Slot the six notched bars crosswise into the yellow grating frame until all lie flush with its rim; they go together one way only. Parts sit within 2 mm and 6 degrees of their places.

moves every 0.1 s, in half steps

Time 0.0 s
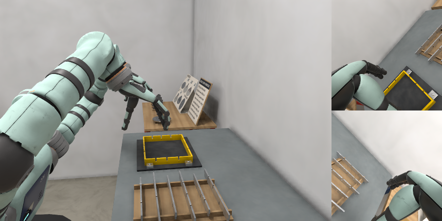C515 R487553395500600500600500509080t513490603i518589604m503589605e438544331 L471560500500600500400500491080t513510603i518411604m503410605e412567539

R497498499 L497496499
R495490499 L495490499e497492499
R492474498e488474500 L492474498e486472499
R489456497501500497500e479454501 L489456497501500497500e477452497
R489444497e479446503 L488444496e478442494
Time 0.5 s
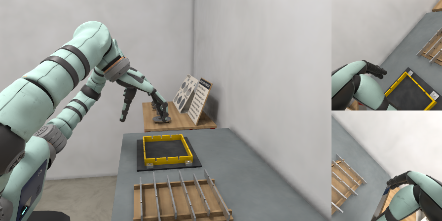C515 R486546395501600500600499508080t513490603i518589604m503589605e435538332 L470553500501600500400501491080t513510603i518411604m503410605e409560538

R493442497e482444509 L493440497e486440492
R499448498e485448509 L501446497e489444493
R503460498e489456504 L503460498e488452496
R504466500e491458505 L504464500e491456496
R503464498e491458505 L502464499e491456496
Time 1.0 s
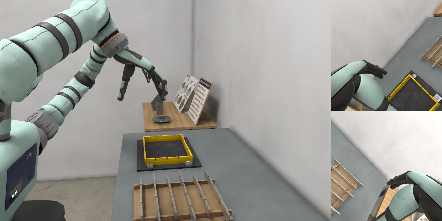C515 R486533395500600500600500509080t513490603i518589604m503589605e430523333 L470540500501600500400501491080t513510603i518411604m503410605e404545536

R501468497500500500500e493460504 L501466497e492458498
R502480499e497466499 L502480499500500500500e493466500
R503494498 L503494498
R503502498 L502500499
hold
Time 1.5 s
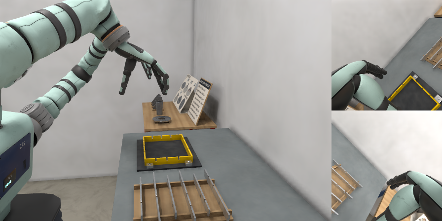C515 R487531395500600500600500509080t513490603i518589604m503589605e429516333 L471538500500600500400500491080t513510603i518411604m503410605e402538537

R499494498500500500500 L499494498500500500500
hold
B500501501
B503506503
L497496499 B506515507
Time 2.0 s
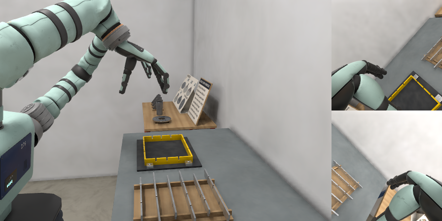C515 R487530396500600500600500509080t513490603i518589604m503589605e430516335 L470537501500600500400500491080t513510603i518411604m503410605e402538538

B510524512
B514532516
B517540520
B519547524
B522553526
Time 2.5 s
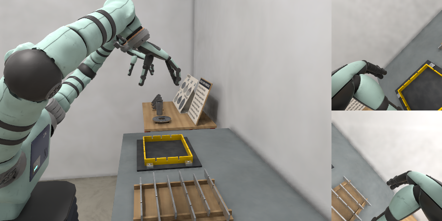C515 R496531430500600500599500517080t513490603i518589604m503589605e441516360 L471537533500600500401500483080t513510603i518411604m503410605e400538561

B524557528
B524560530
B524561531
B524561530
B524559529
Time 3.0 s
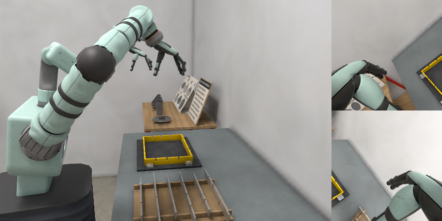C515 R503531481500600500596500528080t513490603i518589604m503589605e456516404 L466538581500600500404500472080t513510603i518411604m503410605e392538599

B523556528
B521552526
B519545523
B517538519
B513531515
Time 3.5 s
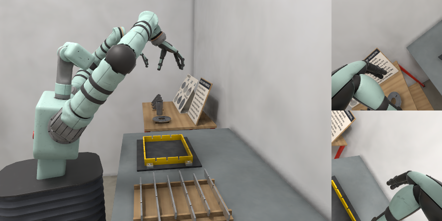C515 R504531520500600500593500536080t513490603i518589604m503589605e465516441 L459538616500600500407500463080t513510603i518411604m503410605e383538629

B509522511
B505513507
hold
hold
hold
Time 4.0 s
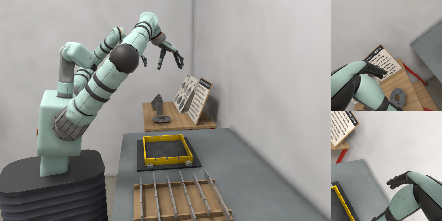C515 R504530526500600500592500538080t513490603i518589604m503589605e466516450 L456537622500600500408500462080t513510603i518411604m503410605e380538637

hold
hold
hold
hold
hold
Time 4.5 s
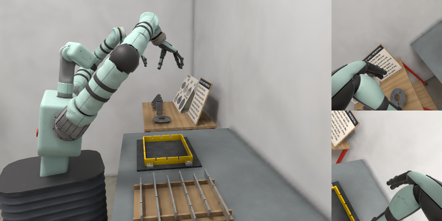C515 R504531527500600500592500538080t513490603i518589604m503589605e467516451 L457537623500600500408500462080t513510603i518411604m503410605e380538637

hold
hold
R501498497
R507506491503510505500
R522522475508528514500
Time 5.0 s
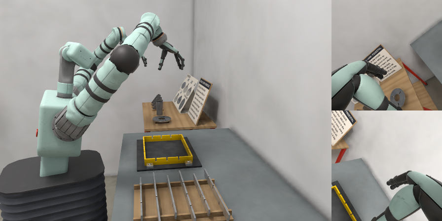C515 R505532526497600502595502532080t513490603i518589604m503589605e467517450 L457537622500600500408500462080t513510603i518411604m503410605e380538637

R542544454514552527500
R558568430517576536500
R568588411518598543500
R572606390518620545500
R567622369512638547500
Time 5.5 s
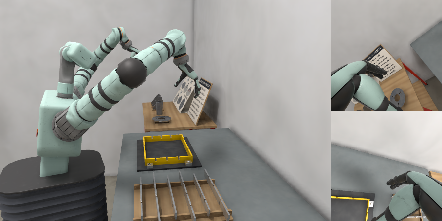C515 R522556503476591534577540450080t513490603i518589604m503589605e473526442 L457537622500600500408500462080t513510603i518411604m503410605e380538637

R554632352503650545500
R534636338491658540500
R510634329479658538500
R486622332468652536500
R467606343458638532500
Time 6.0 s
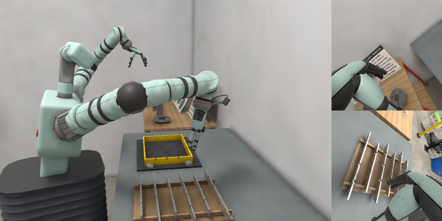C515 R528593458504593536444532424080t513490603i518589604m503590605e475542426 L457537622500600500408500462080t513510603i518411604m503410605e380538637

R453586363456620528500
R448566389456600524500
R453546417463576520500
R464526444473550514500
R479510473486524508500
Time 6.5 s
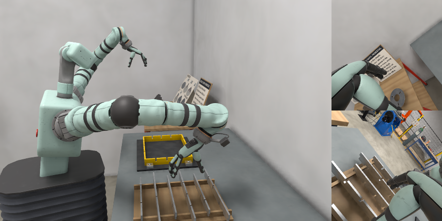C515 R516608433501600501402501480080t513490603i518589604m503590605e472550416 L457537622500600500408500462080t513510603i518411604m503410605e380538637

R491502493495508503500
hold
R498496501
hold
R497498499t500504501i500496501m500496500
R497506499t500510501i500490501m500490500
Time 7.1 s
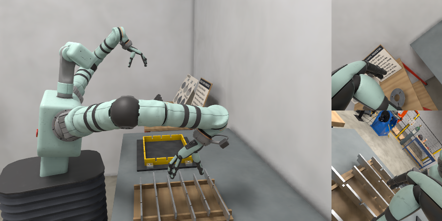C515 R516608433500600500402500481080t513490604i518588605m503589605e472550416 L457537622500600500408500462080t513510603i518411604m503410605e380538637

R497512502t500511501i500488501m500488500
R497516502t500513500i500488500m500488500
R497518499500498500500t500511500i500489500m500488500
R497520499t500511500i500489500m500488500
R496524500t500513500i500489500m500488500
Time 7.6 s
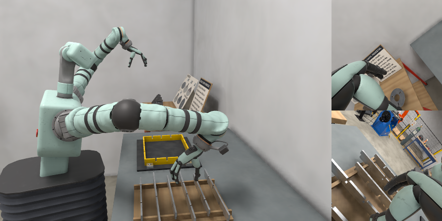C515 R516614433500600500402500481049t513508605i518569606m504570605e473553416 L457537622500600500408500462080t513510603i518411604m503410605e380538637

R496524500t500512500i500488500m500488500
R497524499t500510500i500489500m500489500
R498524501t500505500i500494500m500495500
R498522501t500504500i500496500m500496500
R497520499t500500499m500499500
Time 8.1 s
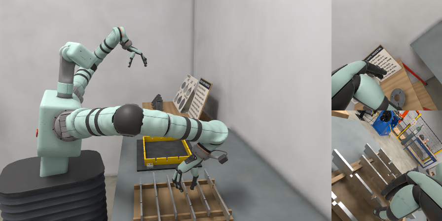C515 R516621433500600500402500481023t513521605i518556606m504557605e474556416 L457537622500600500408500462080t513510603i518411604m503410605e380538637

R497518499t500506498i500495498m500497499
R497514499t500501500i500499500m500499500
R498510501t500507499i500496499m500497499
Rt501512497i500493498m500496499
Rt500499500i500502500m500501500
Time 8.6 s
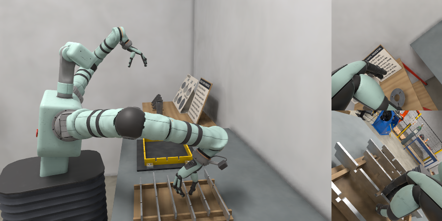C515 R516626433500600500402500481011t513528603i518550604m504553604e475558416 L457537622500600500408500462080t513510603i518411604m503410605e380538637

Rm500502501
Rt499493502
hold
hold
R496494500
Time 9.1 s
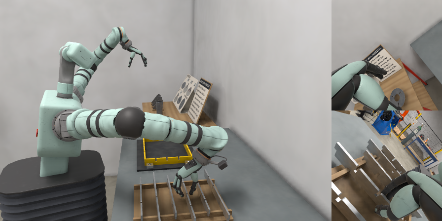C515 R516625433500600500402500480018t512524604i518555605m504555605e475558416 L457537622500600500408500462080t513510603i518411604m503410605e380538637

hold
hold
hold
Rt500507501i500495500m500495501
Rt501508500
Rt501510499i500495500m500494500
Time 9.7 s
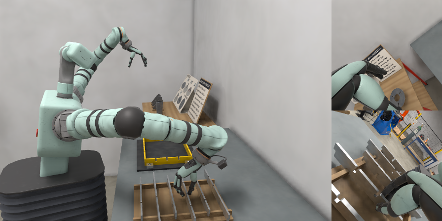C515 R516625433500600500402500480009t513529605i518551605m504551606e474558416 L457537622500600500408500462080t513510603i518411604m503410605e380538637

Rt501508499i500495500m500494499
Rt501506499i500495500
Rt501507498i500494499
Rt501510497i500492498m500497499
Rt501511496i500492497m500496498
Rt500512495m500494497
Rt500513495i499492497m500494497
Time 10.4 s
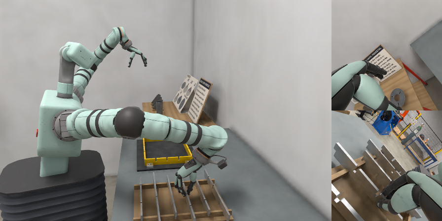C515 R516625433500600500402500481000t514534604i519547606m503546605e474558416 L457537622500600500408500462080t513510603i518411604m503410605e380538637

Rt500514494m500493496
R497496499t500516493
hold
R498490501
R498482501
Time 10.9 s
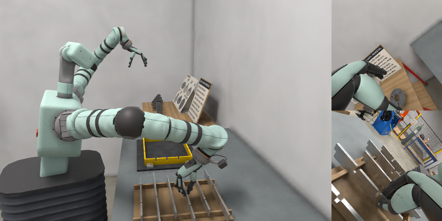C515 R516624433500600500402500480000t513534604i518547606m502546605e474558416 L457537622500600500408500462080t513510603i518411604m503410605e380538637

R497472499
R497460502
R494446510
R491440524500496500500
R487444552500480500500
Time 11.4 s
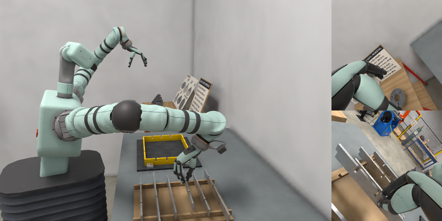C515 R515612437500600500403500477000t513535604i518548606m502546605e473553416 L457537622500600500408500462080t513510603i518411604m503410605e380538637

R482454576500462500500
R482468579500446500500
R482480571500438500500
R483488566499434498500e517476541
R482492564501434497500e516476542
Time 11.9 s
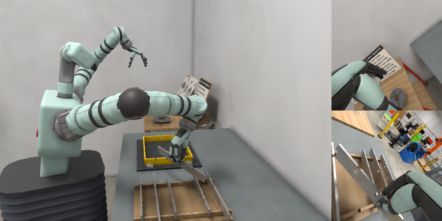C515 R511607457502600500430501429000t513535604i518548606m502546605e476546424 L457537622500600500408500462080t513510603i518411604m503410605e380538637

R483494566502434499500
R483496566500434500500
R482494564499434498500
R484494563499434498500
R485494565499434498500
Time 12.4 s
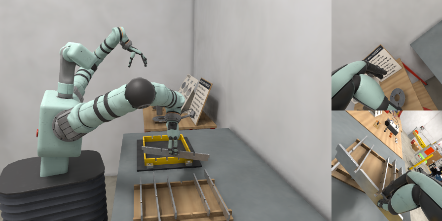C515 R507607475503600500488500401000t513535604i518548606m502546605e479541435 L457537622500600500408500462080t513510603i518411604m503410605e380538637

R483496566499434498500
R484496563499434498500
R484494563500434500500
R484494563500434500500
R484494563501432497500
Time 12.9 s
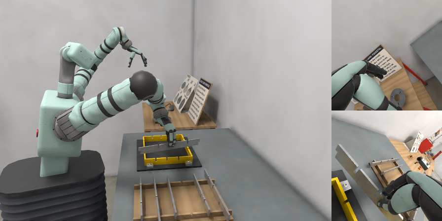C515 R503607494504600500551498414000t513535604i518548606m502546605e481537445 L457537622500600500408500462080t513510603i518411604m503410605e380538637

R484494563501432497500
R484496563499434498500
R484496563499434498500
R484496563499434498500
R487496564499434498500
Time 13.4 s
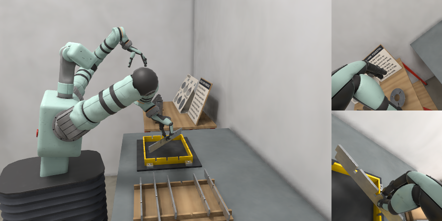C515 R499607513505600501593495462000t513535604i518548606m502546605e481535453 L457537622500600500408500462080t513510603i518411604m503410605e380538637

R486500562499434498500
R486504562499434498500
R486506562499436498500
R488514554499452498500
R491522543500470500500
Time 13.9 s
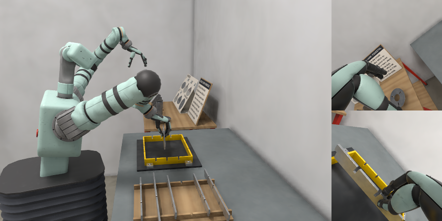C515 R495611530506600500598494516000t513535604i518548606m502546605e483537458 L457537622500600500408500462080t513510603i518411604m503410605e380538637

R494518525
R498510508502498499500
R501502497502500499500
R500498496
hold
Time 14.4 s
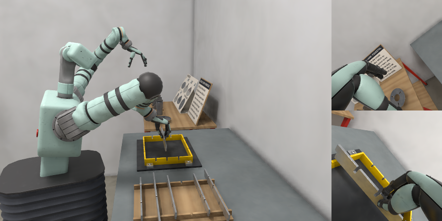C515 R495614532507600501598493520000t513535604i518548606m502546605e485540460 L457537622500600500408500462080t513510603i518411604m503410605e380538637

hold
hold
hold
hold
R500494496
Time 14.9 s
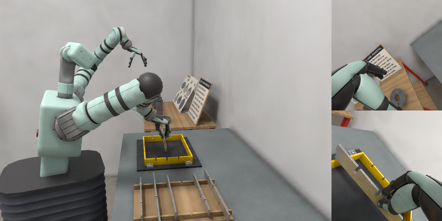C515 R495614532507600501598493520000t513535604i518548606m502546605e485540460 L457537622500600500408500462080t513510603i518411604m503410605e380538637

hold
hold
hold
R499498498
R498504497502498499500
R496506498502498496500
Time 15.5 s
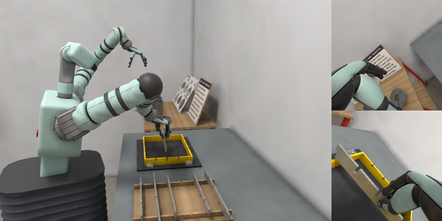C515 R495614532507600502598493520000t513535604i518548606m502546605e485540460 L457537622500600500408500462080t513510603i518411604m503410605e380538637

R496506498502498496500
R498508497502498496500
R498508497502498496500
R496506498
R496506498502498496500
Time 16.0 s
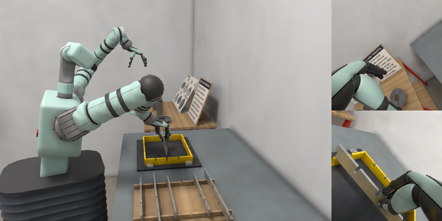C515 R495618532510599504597489522000t513535604i518548606m502546605e486542461 L457537622500600500408500462080t513510603i518411604m503410605e380538637

R498506497
R498504497
R498504497
R498506497
R499506498
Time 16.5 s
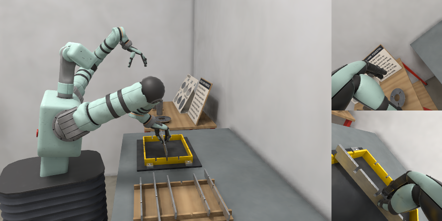C515 R495620531511599505597488522000t513535604i518548606m502546605e487543461 L457537622500600500408500462080t513510603i518411604m503410605e380538637

R497504499
R497504499
R499504498e506514499
R498504497
R498506497
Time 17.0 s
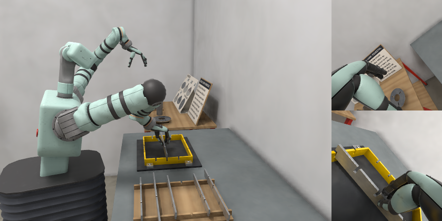C515 R495623531511599505597488522000t513535604i518548606m502546605e488546462 L457537622500600500408500462080t513510603i518411604m503410605e380538637

R499506498
R499506498
R497506499
R496504498
R498504497
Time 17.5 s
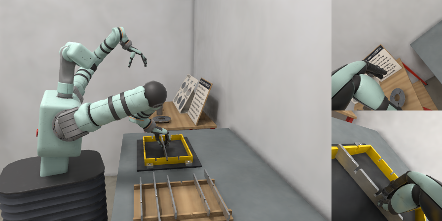C515 R495626532511599505597488522000t513535604i518548606m502546605e488548463 L457537622500600500408500462080t513510603i518411604m503410605e380538637

R499504498
R499502498
hold
hold
R498498497t499501500i499494498m501500500
Ri500498500m501500500
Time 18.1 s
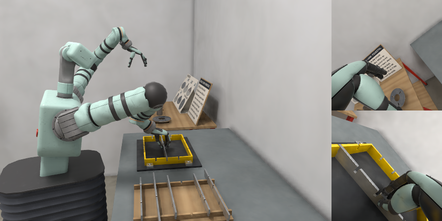C515 R495627532511599505597488522000t513534604i518548606m503547605e489548463 L457537622500600500408500462080t513510603i518411604m503410605e380538637

R498490497t500499500i500501500m500501500
R498480497i500501500
R498462497t500499499i500502499m499502499
R498446489500504500500t500498500i500503500m499502500
R494446462500524500500t500494500i500506500m500506500
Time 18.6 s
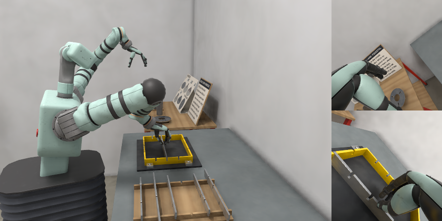C515 R495620531511599505597488521005t513532604i518550606m502549605e487544460 L457537622500600500408500462080t513510603i518411604m503410605e380538637

R489454434502544499500t500493500m501506500
R487466424501558497500t500494500
R487480424499568498500t500496500i499501499
R487490424499570498500
R487494424501570497500
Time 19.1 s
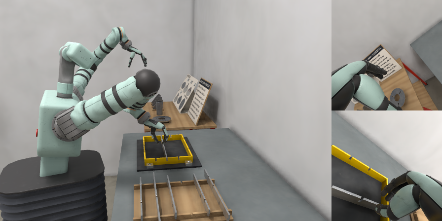C515 R492612511514599500594487467017t513525604i518555605m503555605e483536457 L457537622500600500408500462080t513510603i518411604m503410605e380538637

R487498424502572499500
R486498422502572499500
R488498421502570499500
R488500421502570499500
R488500421502572499500
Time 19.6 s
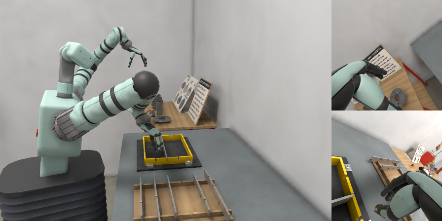C515 R489612490513599494552488416018t513524604i517555605m503555605e483538449 L457537622500600500408500462080t513510603i518411604m503410605e380538637

R489498423502572499500
R489500423503570501500
R488500421503570501500
R486498422503570501500
R486498422504570500500
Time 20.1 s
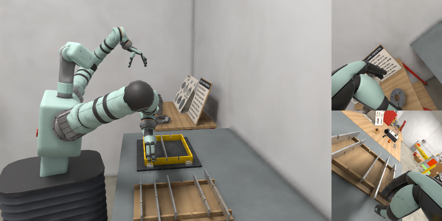C515 R485612469507599491488492401018t513524604i517555605m503555605e478543430 L457537622500600500408500462080t513510603i518411604m503410605e380538637

R488500421504570500500
R488498421504570500500
R489498423504570500500
R487500424504568500500
R487502424505568501500
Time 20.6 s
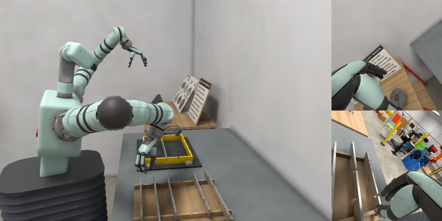C515 R482612447502600494429497430018t513524604i517555605m503555605e463550408 L457537622500600500408500462080t513510603i518411604m503410605e380538637

R487504424507568500500
R487510424506564499500
R486514427504556500500
R490520443503538501500
R492526463501520502500
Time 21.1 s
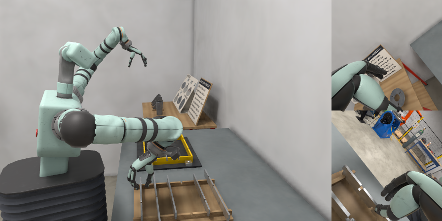C515 R479617428500600500402500478018t513524604i517555605m503555605e445555395 L457537622500600500408500462080t513510603i518411604m503410605e380538637

R496522481500508500500
R498512497
hold
R498498501
hold
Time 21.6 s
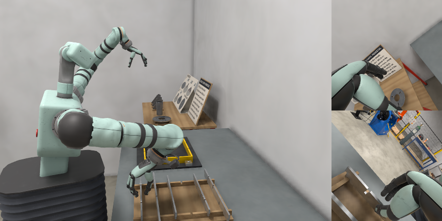C515 R479620425500600500402500482018t513524604i517555605m503555605e444555395 L457537622500600500408500462080t513510603i518411604m503410605e380538637

hold
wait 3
R497496502
hold
hold
hold
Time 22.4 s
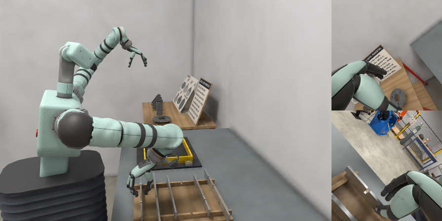C515 R479620426500600500402500481018t513524604i517555605m503555605e445555395 L457537622500600500408500462080t513510603i518411604m503410605e380538637

R497508502
R497520502
R496522500
R497520499
R498512501
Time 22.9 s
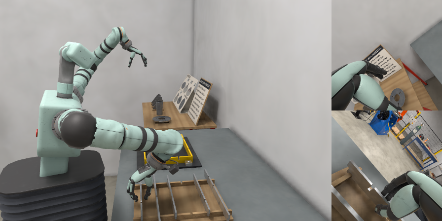C515 R479626426500600500402500481018t513524604i517555605m503555605e446555395 L457537622500600500408500462080t513510603i518411604m503410605e380538637

hold
hold
hold
R497496499t500508500i501495500m500495500
hold
Rt501508500i500495500m500495501
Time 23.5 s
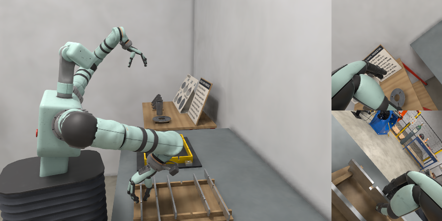C515 R479626426500600500402500481009t513529604i518552605m503551605e446555395 L457537622500600500408500462080t513510603i518411604m503410605e380538637

Rt501507499i500495500m500495500
Ri500495500m500495500
Rt501507498i500494499
Rt501510497i499493498m500496499
Rt501513496i499492497m501496498
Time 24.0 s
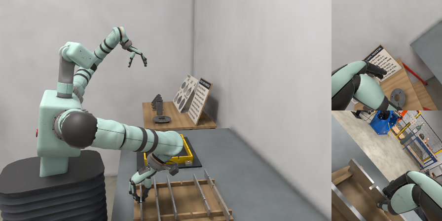C515 R479626426500600500402500481001t513533604i518547606m503547606e446555395 L457537622500600500408500462080t513510603i518411604m503410605e380538637

Rt501514496i499493498m501495498
Rt501515494m501494497
Rt501516494m500493497
Rt500514494m500491496
hold
R498492501
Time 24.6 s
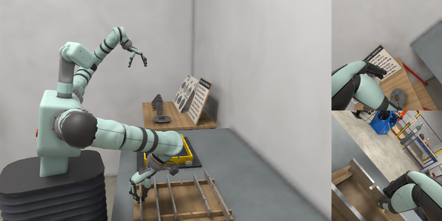C515 R479626426500600500402500481000t513535604i518548606m503547606e446555395 L457537622500600500408500462080t513510603i518411604m503410605e380538637

R500484500
R500472500
R498462501
R499452505
R501444513500498500500
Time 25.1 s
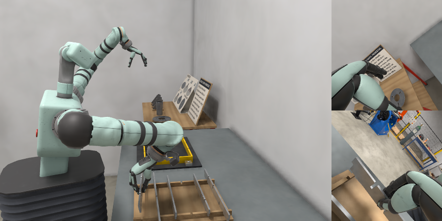C515 R479617427500600500402500481000t513535604i518548606m503546606e444555395 L457537622500600500408500462080t513510603i518411604m503410605e380538637

R507440543498492501500
R516444577499484503500
R524458600499464505500
R526474615499444505500e604470580
R527488619500436507500e605472598
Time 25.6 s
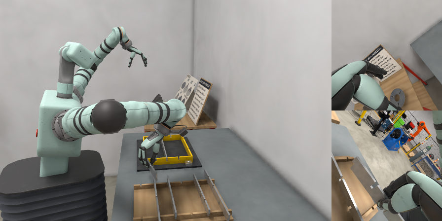C515 R485606451497600498414496450000t513535604i518548606m503546606e462550406 L457537622500600500408500462080t513510603i518411604m503410605e381538637

R527494619500436507500e597476612
R525496620502436508500e583478620
R524496618502436508500e568478629
R527498619502436508500
R527498619505436509500
